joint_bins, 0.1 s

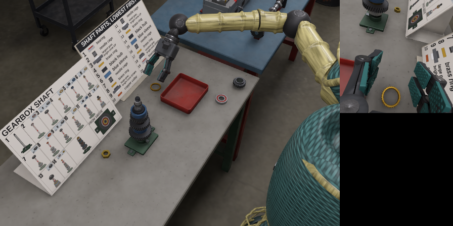R joints 88 45 91 89 132 61 -63, 822 -84 105, -6 77 -64, 100 8 0, 59. Torso joints 501. Base. Camera 48 746 1223, 41 -49 -77, -77 -64 0

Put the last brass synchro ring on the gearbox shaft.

126 127 129 123 130 133 122 134 128 128 128 128
